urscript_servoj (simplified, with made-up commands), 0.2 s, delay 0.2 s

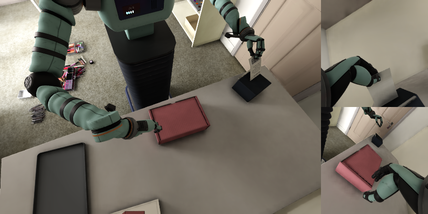R joints 53 45 -38 90 112 -87 -16, 508 -134 934, 0 0 -100, 14 99 0, 42, tips 13 12 104, 18 67 105, 4 67 105. L joints -33 43 17 116 2 20 52, 367 435 958, 82 -28 -49, -54 -14 -83, 0, tips 13 -38 103, 17 -45 105, 4 -45 105. Torso joints 271. Base. Camera 656 -141 1473, -38 15 -91, 36 93 0
right: servoj([0.9230, 0.7898, -0.6682, 1.5728, 1.9587, -1.5099, -0.2743])
right: rq_move(122)
right: set_thumb([0.013, 0.012, 0.104])
right: set_index([0.018, 0.067, 0.105])
right: set_middle([0.004, 0.067, 0.105])
left: servoj([-0.5682, 0.7533, 0.2971, 2.0161, 0.0378, 0.3485, 0.9018])
left: rq_move(255)
left: set_thumb([0.013, -0.038, 0.103])
left: set_index([0.017, -0.045, 0.105])
left: set_middle([0.004, -0.045, 0.105])
set_torso([0.271])
set_base([0.000, 0.000, 0.0000])

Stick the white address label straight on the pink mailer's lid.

right: servoj([0.9235, 0.7892, -0.6686, 1.5718, 1.9585, -1.5102, -0.2743])
right: rq_move(121)
left: servoj([-0.5421, 0.7999, 0.2512, 2.1985, 0.1128, 0.1155, 0.9756])
left: set_thumb([0.015, -0.053, 0.096])
left: set_index([0.017, -0.032, 0.099])
left: set_middle([0.004, -0.037, 0.101])
set_base([0.000, 0.000, -0.0001])
